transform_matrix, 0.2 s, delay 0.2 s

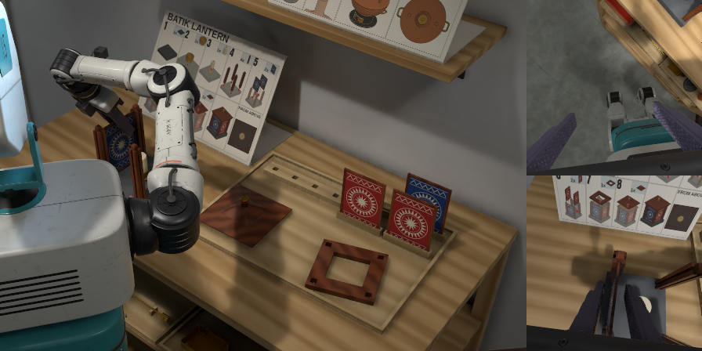R 651 -201 969, 31 -39 -87, -79 -61 0, 34. L 284 112 1211, 0 0 -100, 0 -100 0, 128. Base. Camera -885 -145 1991, 76 -21 -61, -25 -97 1
right matrix: 0.527 -0.793 0.306 0.651 -0.688 -0.609 -0.394 -0.201 0.499 -0.003 -0.867 0.969; gripper: 0.034
left matrix: 1.000 0.000 -0.001 0.284 0.000 -1.000 -0.001 0.112 -0.001 0.001 -1.000 1.211; gripper: 0.128
base: 0.000 0.000 0.000

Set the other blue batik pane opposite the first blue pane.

right matrix: 0.523 -0.796 0.304 0.642 -0.692 -0.605 -0.395 -0.218 0.498 -0.003 -0.867 1.042
